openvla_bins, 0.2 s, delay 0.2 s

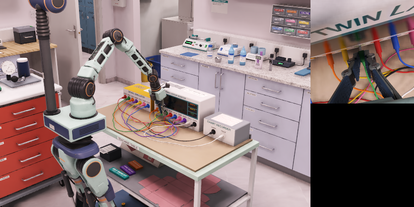R 49 55 2501, 23 79 56, 68 28 -68, 13. Base. Camera 1036, 0 -93 -36

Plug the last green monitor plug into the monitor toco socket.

131 126 130 128 128 128 1 128 128 128
